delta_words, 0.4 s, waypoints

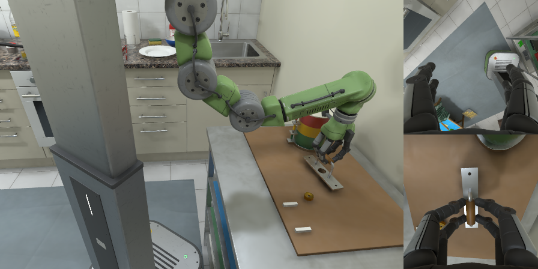R 427 533 684, -2 100 6, 97 0 23, 13, tips 18 -15 145, 18 14 146, -18 14 145, -18 -14 145. L -450 433 1236, 0 100 0, 83 0 -55, 126, tips 18 74 147, 18 -74 147, -18 -74 147, -18 74 147. Base. Camera 629, 2 56 83, 100 -3 0

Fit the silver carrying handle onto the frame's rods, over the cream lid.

R up 109 away 57 tipnear 1 ccw 25 close 13t500512495i500482492m500483492r500517493 L right 0 B500500500
